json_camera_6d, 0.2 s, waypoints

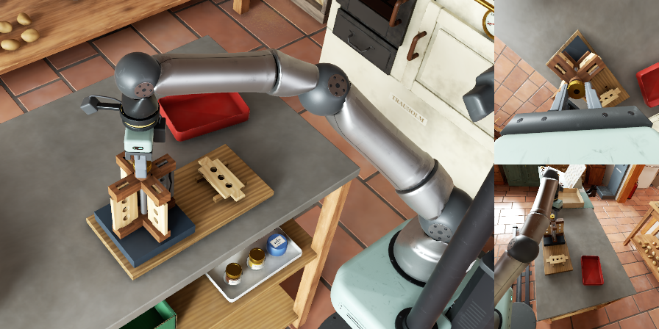R -200 -2 1261, -9 65 75, -3 -76 65, 32. Base. Camera 1183, 9 -65 -75
{"arm": {"position": [-0.200, -0.002, 1.261], "rotation": [-0.995, -0.033, -0.091, -0.034, -0.759, 0.651], "gripper": 0.032}, "base": [0.000, 0.000, 0.000]}

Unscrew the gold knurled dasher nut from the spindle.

{"arm": {"position": [-0.200, -0.001, 1.261], "rotation": [-0.995, -0.027, -0.097, -0.042, -0.759, 0.649], "gripper": 0.020}, "base": [0.000, 0.000, 0.000]}
